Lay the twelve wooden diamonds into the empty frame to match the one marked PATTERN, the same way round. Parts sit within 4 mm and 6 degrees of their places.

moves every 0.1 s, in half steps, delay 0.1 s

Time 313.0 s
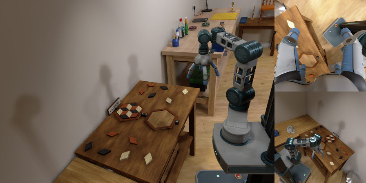C533 R579670531500600500488500401161t500407658i593500658m500593658r407500658e620614479

hold
Ri503500499r497500499
Ri511500495r489500495
Ri518500490r482500490
Ri523500486r477500486
Ri515500490r485500490
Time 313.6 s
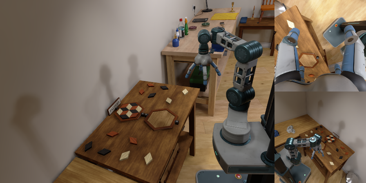C533 R579670531500600500488500401161t500407658i609500649m500593658r391500649e620614479

Ri514500490r486500490
Ri509500492r491500492
hold
Rt500501500m500499500
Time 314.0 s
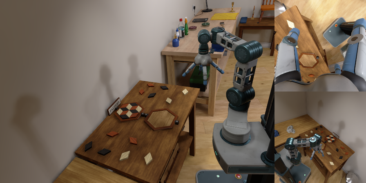C533 R580670531500600500488500401161t500407658i623500639m500593658r377500639e620614479

Rt500512500m500488500
Re505500507
R500498500t500511499m500489499
Rt500510499m500490499
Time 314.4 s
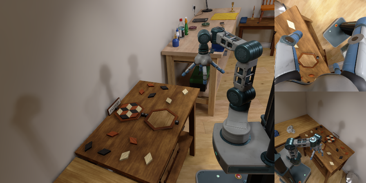C533 R580670531500600500488500401146t500418658i624500638m500583658r376500638e620614479

Rt500511500m500489500
Rt500513500m500488500
Rt500513500m500488500
Rt500512500m500488500
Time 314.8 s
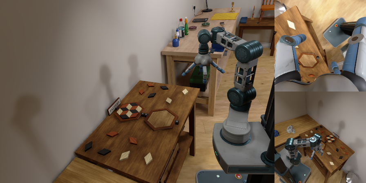C533 R580670531500600500488500401120t500432657i624500638m500570658r376500638e620614480

Rt500512500m500488500
Rt500512500m500488500
Rt500512500m500488500 B500500499
Rt500512500m500488500 B502500490
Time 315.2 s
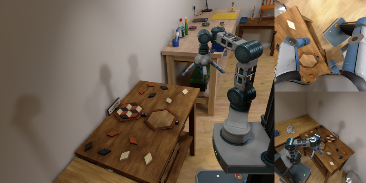C533 R580670531500600500488500401091t500447657i624500638m500557658r376500638e620614480

Rt500511500m500488500 B505500474
R500500500t500505500m500489500 B508500456
Rt500503500m500495500 B511499444
R502500500 B513499436
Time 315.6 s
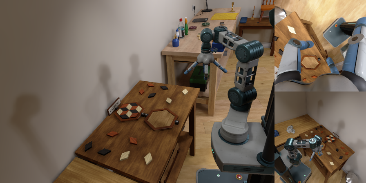C533 R586670535500600500479500402066t500458657i624500638m500543658r376500638e621614479

Rt500507499i499500501m500493498r501500501 B513499434
Rt500501500i500500499m500498500r500500499 B512499436
Rt500504499i499500501m500492498r501500501 B511499442
Rt500497501i501500499m500501501r499500499 B510500453
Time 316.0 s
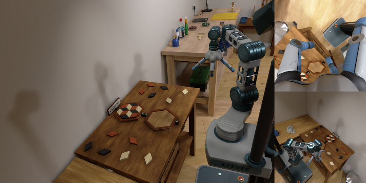C533 R599670540500600500460500408059t500462657i623500639m500539657r377500639e623614479

B507500468
B503500484
R498500500t500499500 B507500496
Rm500501500 B519500501
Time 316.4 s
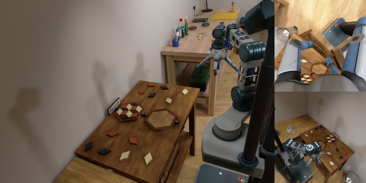C533 R605670542500600500452500412061t500460658i625500638m500540658r375500638e623614479

B534500501
B545500501
B550500501
B548500501
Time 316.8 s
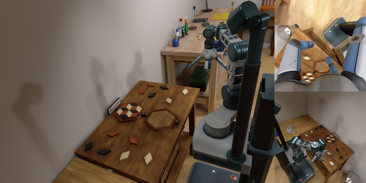C533 R590670549500600500452500412062t500460658i625500638m500540658r375500638e612614485

B541500500
B528500500
R504498499 B512500500
hold
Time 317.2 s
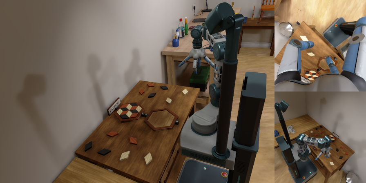C533 R576671557500600500453500412062t500460658i625500638m500540658r375500638e597614493

hold
hold
hold
hold
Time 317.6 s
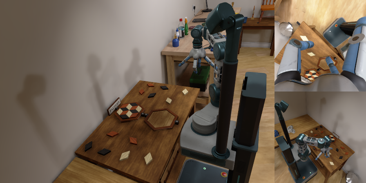C533 R577670557500600500453500412062t500460658i625500638m500540658r375500638e596614493

R500500500
R491502509500504502500
R474510527498512504500
R449522554495522505500
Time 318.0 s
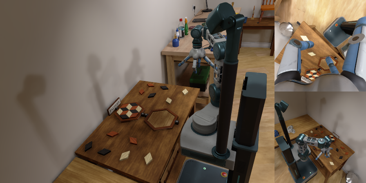C533 R575671559499600500449499414062t500459658i625500638m500540658r375500638e595614496

R422534579495534505500
R401546594495542505500
R389558601498548504500
R382568602500552500500
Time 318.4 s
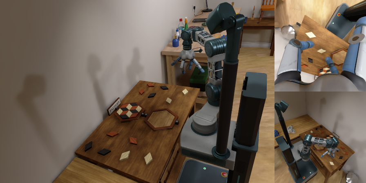C533 R559680575495600496430493429062t500459658i625500638m500540658r375500638e590615510

R388574593502550496500
R400572576505546493500
R418564556507538491500
R441548537507526493500
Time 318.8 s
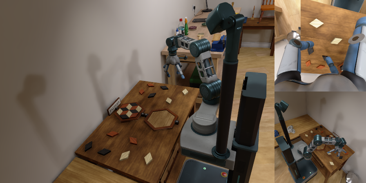C533 R537695593497600497409496458062t500459658i625500638m500540658r375500638e574621530

R467526518506514497500
R487510508504506499500
hold
hold
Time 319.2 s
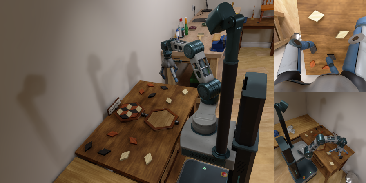C533 R531701597500600499405500467062t500459658i625500638m500540658r375500638e566625535

hold
R497506506
R492518513
R484538528
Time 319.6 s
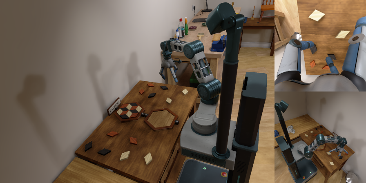C533 R531701598500600500406500467062t500459658i625500638m500540658r375500638e565625536

R475554539
R469568553
R467576556502498500500
R469574551
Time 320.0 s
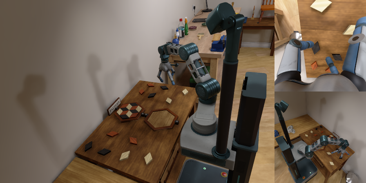C533 R524716609500600499406500467062t500459658i625500638m500540658r375500638e557634547

R475566541
R482552528
R490538517
R497520508
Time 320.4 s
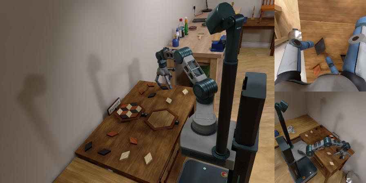C533 R521727615500600500406500466062t500459658i625500638m500540658r375500638e552640553

hold
hold
hold
hold
R498514498t500505500m500495500
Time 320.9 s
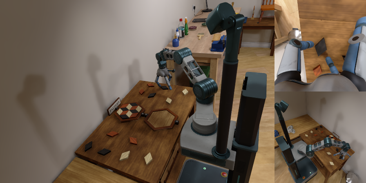C533 R521728616500600500406500466062t500459658i625500638m500540658r375500638e552641554

R499528496
R501532496t500505500m500495500
R500524498t500505500m500495500
R500516498t500505500m500495500
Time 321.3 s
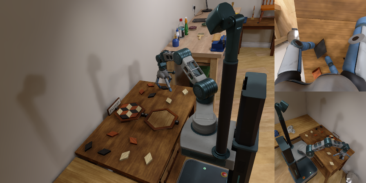C533 R520733615500600500406500466053t500464658i625500638m500536658r375500638e551643555

R500510500t500505500m500495500
Rt500505500m500495500
Rt500505500m500495500
Rt500503500m500499500
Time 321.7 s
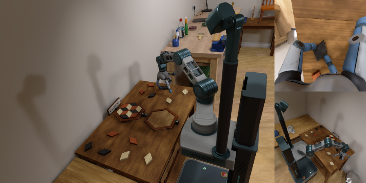C533 R520735615500600500406500466040t500471658i625500638m500530658r375500638e551643555

Rt500503499i498500502m500495498r502500502
Ri496500503r504500503
R500496500t500504499i495500504m500493498r505500504
R498488498i495500504r505500504
R498476488i494500505r506500505
R493468473
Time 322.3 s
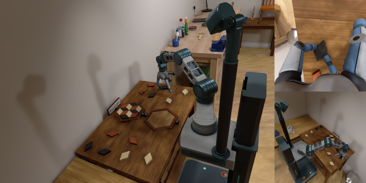C533 R520734615500600500406500466039t500472658i619500642m500530658r381500642e552642554

R490464450500498500500t500504498i495500504r505500504
R485468426500496502500
R480472405500494502500
R477478394498494502500e518456436
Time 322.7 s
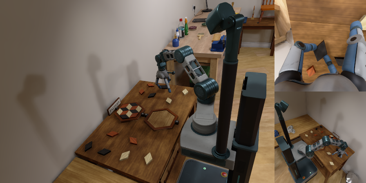C533 R518727602499600501406499465039t500472658i614500646m500530658r386500646e554632544

R476486388498494502500e518464438
R478490388498494502500e518468440
R478494388496494501500
R476500388496494501500
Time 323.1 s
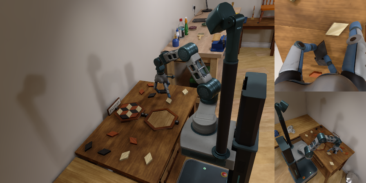C533 R513724582498600501408498461039t500472658i614500647m500530658r386500647e557626533

R476502388496494501500
R476500388498494502500
R476500388498494502500
R476500388498494502500
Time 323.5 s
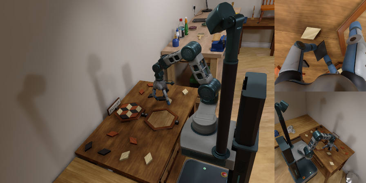C533 R507724555496600500410497457039t500472658i614500647m500530658r386500647e560620519

R478500388496494501500
R478500388496494501500
R478504390498494502500
R476508390498494502500
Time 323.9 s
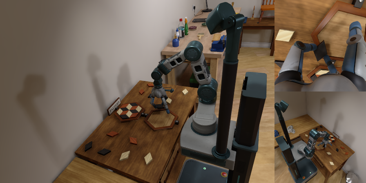C533 R502724531495600498412495453039t500472658i614500647m500530658r386500647e560617512

R476512388498494502500e487502476
R477516392498494502500e483506476
R481516407498494502500
R485516426
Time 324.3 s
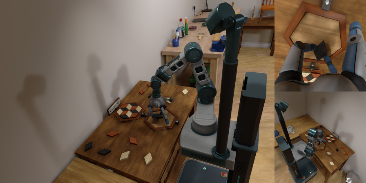C533 R497727508494600498414494450039t500472658i614500647m500530658r386500647e557618507

R490514450498496502500
R494512469
hold
R499502496
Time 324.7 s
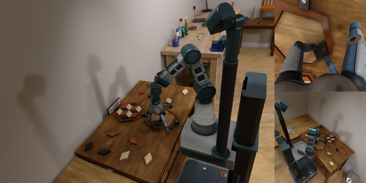C533 R494730498493600497415492448039t500472658i614500647m500530658r386500647e553618505

hold
hold
hold
R500506502498500498500
R498512504
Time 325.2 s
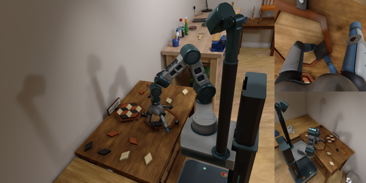C533 R494730498493600497415492448039t500472658i614500647m500530658r386500647e553618505

R498510502
R498504498
hold
hold
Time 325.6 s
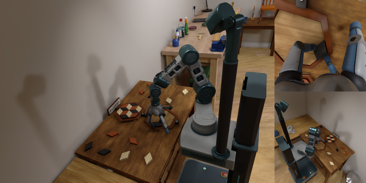C533 R494732498494600496415493448039t500472658i614500647m500530658r386500647e551619505

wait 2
Rt500501500m500497499
R498502498t500501500m500501500
R498500498t500498500m500502500
Rt500496500m500504500
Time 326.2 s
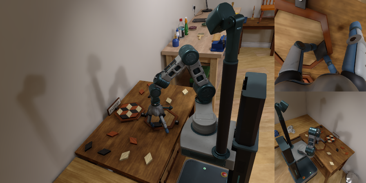C533 R494732498494600496415493448040t500471658i614500647m500530658r386500647e551619505

R498492500t500489499i503500498m500510499r497500498
R498484500t500488499i506500495r494500495
R493474495500498500500t500492500i508500494r492500494
R481470488500492500500t500498500i507500494r493500494
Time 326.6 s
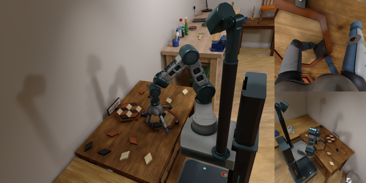C533 R494730498494600496415493448057t500462657i616500645m500538658r384500645e552618505

R465474475502484498500
R448480463502478496500i503500497r497500497
R433490453502474496500
R426498448502470496500
